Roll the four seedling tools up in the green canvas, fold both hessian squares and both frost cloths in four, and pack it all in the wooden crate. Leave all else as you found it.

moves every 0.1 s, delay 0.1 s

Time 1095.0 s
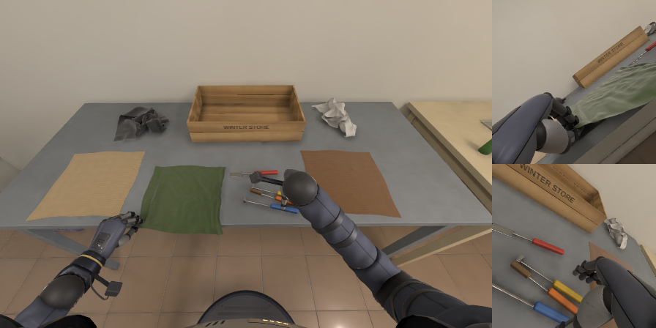C550 R534634337500600500528500596085t515496625i521597626m504597626r487598622l472598605e583623268 L415647315515579560486561422000t514453622i522445626m504446625r488451622l473449610e392595195 E500550

hold
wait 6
R500508499t500501500
R501516499t500506501i500497501m500499500r500499500
R502523499t500502500i500499500m500500499
R502527500t500507501i500497501m500498500r500498500l500498501
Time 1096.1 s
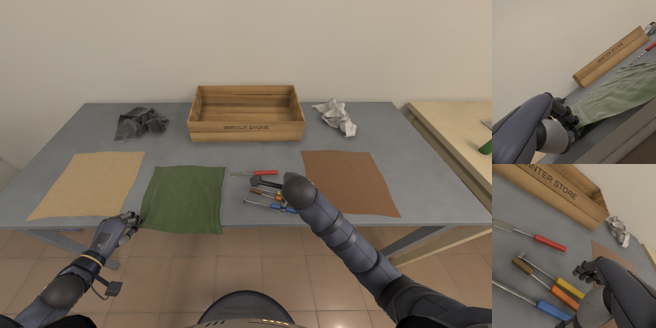C550 R534639337500600500528500596081t515500625i521596626m504597626r487597622l472598605e584623266 L415647315515579560486561422000t514453622i522445626m504446625r488451622l473449610e393595195 E500550

R501522500t500497499i500502499m501500500
R500513499t500505500i500499500m500498500
R500505500t500497499i500501499m500499500
R500501500t500503500i500499500m500498500
R500500500t500497499m500499500
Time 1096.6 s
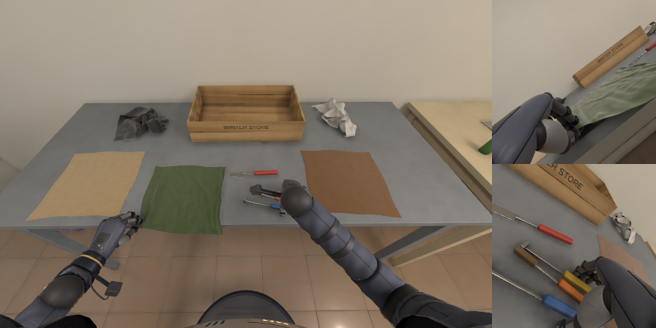C550 R534647337500600500528500596078t515502625i521595626m504594625r487596622l472596606e585624262 L415647315515579560486561422000t514453622i522445626m504446625r488451622l473449610e392595195 E500550

Rt500500499i500497500m500497500r500497500l500498501
Rt500502500i500499500m500499500
Rt500510501i500496500m500497500r500495500l501496502
Rt500502500m500497500
Rm500497500l500498501
Rt500502500i499500500m500499500
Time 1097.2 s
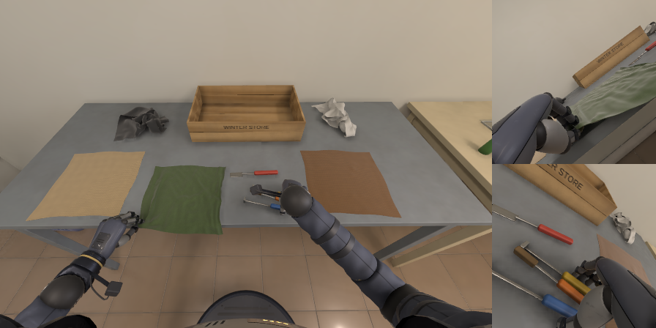C550 R534648337500600500528500596069t515506625i521591626m504591625r487590622l473592608e585624261 L415647315515579560486561422000t514453622i522445626m504446625r488451622l473449610e392595195 E500550

Rt500511500i500497500m500497500r500497500l500498501
Rt500501500m500497500
hold
Ri500498500
Rt500501500i500498500m500497500r500497500l500497500
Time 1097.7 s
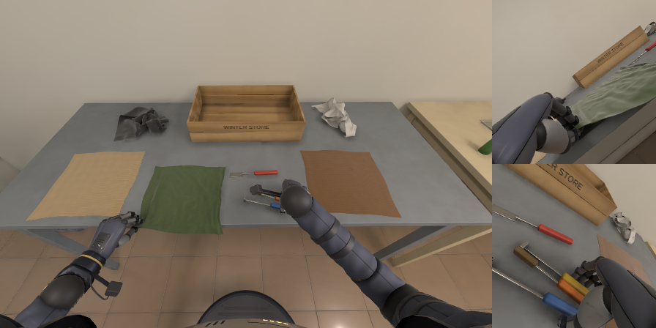C550 R534647337500600500528500596065t515508624i521588626m504588625r487587622l473590609e585624261 L415647315515579560486561422000t514453622i522445626m504446625r488451622l473449610e392595195 E500550

Ri500497500
Ri500501500m500499500
Rt500509500i500497500m500498500
Rt500503500i500498500m500497500r500497500l500497500
Ri500497500m500497500
